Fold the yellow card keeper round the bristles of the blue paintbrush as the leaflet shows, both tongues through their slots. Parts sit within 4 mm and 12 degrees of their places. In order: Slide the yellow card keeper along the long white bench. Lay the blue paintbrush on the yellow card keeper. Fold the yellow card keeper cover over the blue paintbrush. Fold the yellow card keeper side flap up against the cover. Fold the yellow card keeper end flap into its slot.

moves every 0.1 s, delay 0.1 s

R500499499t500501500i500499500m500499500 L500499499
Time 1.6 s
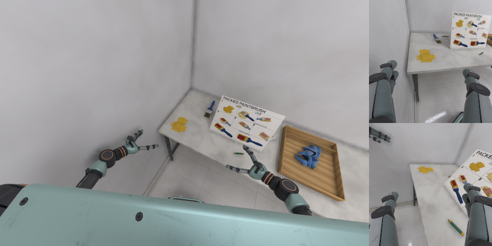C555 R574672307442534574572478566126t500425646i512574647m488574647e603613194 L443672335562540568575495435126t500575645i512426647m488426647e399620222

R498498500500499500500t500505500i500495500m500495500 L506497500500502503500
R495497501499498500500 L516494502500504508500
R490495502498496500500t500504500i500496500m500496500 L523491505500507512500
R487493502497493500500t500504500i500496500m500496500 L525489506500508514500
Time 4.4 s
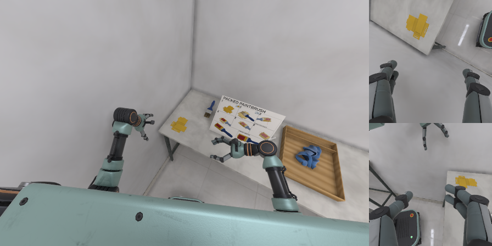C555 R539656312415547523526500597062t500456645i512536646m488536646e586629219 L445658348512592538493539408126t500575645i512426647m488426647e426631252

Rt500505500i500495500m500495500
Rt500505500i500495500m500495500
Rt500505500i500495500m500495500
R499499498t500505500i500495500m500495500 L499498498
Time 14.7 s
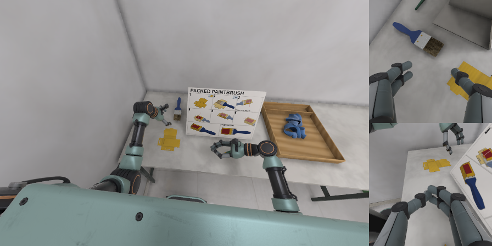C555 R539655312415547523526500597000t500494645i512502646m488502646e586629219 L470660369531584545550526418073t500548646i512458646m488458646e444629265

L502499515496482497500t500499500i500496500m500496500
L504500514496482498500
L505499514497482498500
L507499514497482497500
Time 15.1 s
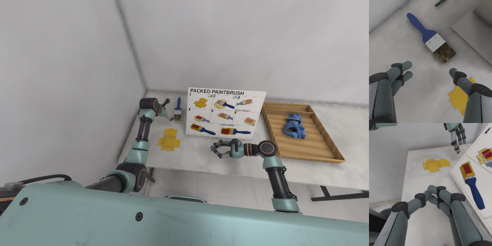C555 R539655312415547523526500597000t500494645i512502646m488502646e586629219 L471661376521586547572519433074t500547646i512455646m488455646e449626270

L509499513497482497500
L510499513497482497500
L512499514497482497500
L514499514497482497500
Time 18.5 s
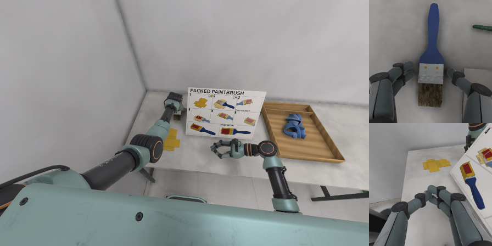C555 R539655312415547523526500597000t500494645i512502646m488502646e586629219 L486673392499591543600504495067t500543645i512458647m488458647e465608291

hold
Lt500495500i500505500m500505500
hold
Lt500495500i500505500m500505500
Lt500495500i500505500m500505500
Lt500495500i500505500m500505500
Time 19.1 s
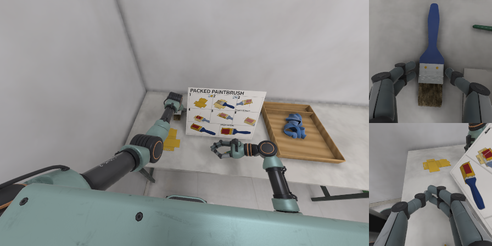C555 R539655312415547523526500597000t500494645i512502646m488502646e586629219 L486673392499591542600504495058t500538645i512463647m488463647e465608291

Lt500495500i500505500m500505500
Lt500495500i500505500m500505500
Lt500500501i500505500m500505500
Lt500501500i500505500m500500499
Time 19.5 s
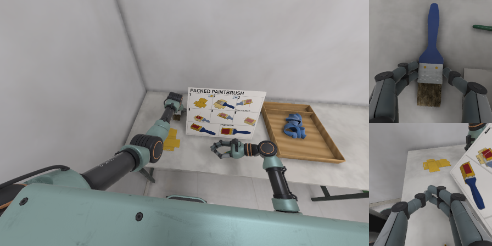C555 R539655312415547523526500597000t500494645i512502646m488502646e586629219 L486673392499591542600504495048t500533646i512469647m488467647e465608291

Li500505500
Li500505500m500499500
Li500505500
Li500502500
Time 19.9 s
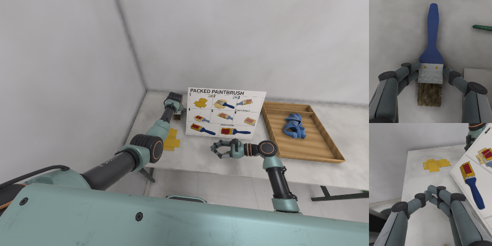C555 R539656312415547523526500597000t500494645i512502646m488502646e586629219 L486673392499591542600504495047t500535646i512474647m488467646e465608291

Lt500490498i500507498m500507499
Lt500480495i500514496m500515497
Lt500473491i500521493m500520495
L499493499i500521492m500518495
L499484499t500474492i500523492m500520495
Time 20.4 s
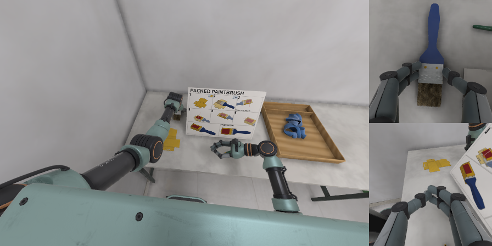C555 R539655312415547523526500597000t500494645i512502646m488502646e586629219 L486673392499591543600504495043t500532645i512475647m488470646e465608291

L494481493500503500500t500478492m500517495
L485479484501509500500
L476485474501514500500
L472490469501517500500
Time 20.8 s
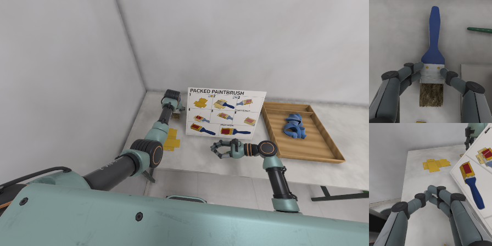C555 R539656311415547523526500597000t500494645i512502646m488502646e585629218 L483665388502590543599504488034t500527644i512479646m488474646e464613285

L470494464501518500500
L469495460501518500500
L472496459501518500500
L474496458501519500500
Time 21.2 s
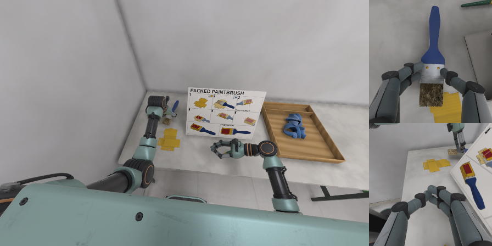C555 R539655312415547523526500597000t500494645i512502646m488502646e586629219 L472662374513590543593504463034t500527644i512479646m488474646e455625271

L477496459501518500500
L480496459501518500500
L484497460501518500500t500478492i500510497m500522494
L488497462501518499500t500480493m500526493
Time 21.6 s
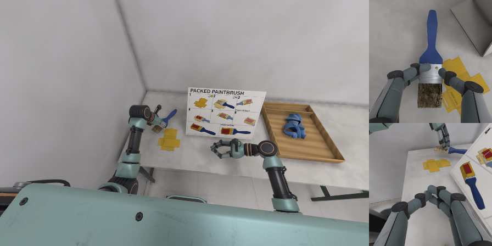C555 R539655312415547523526500597000t500494645i512502646m488502646e586629219 L462661356524589539579505439024t500524644i512495640m488470646e440631257

L490497463501519499500
L493497466501518500500
L498499470501518500500t500479492i500501500m500528492
L504500474501518500500
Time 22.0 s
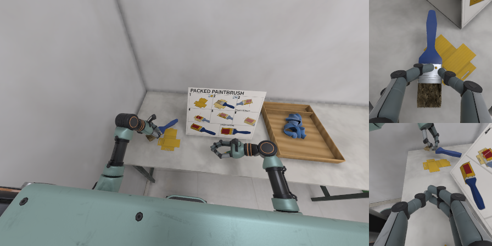C555 R539655312415547523526500597000t500494645i512502646m488502646e586629219 L459660340534588533560507420022t500523644i512499640m488469646e426632246

L509500480500518500500
L514500486501518499500
L518501491501518499500
L522502495501518500500
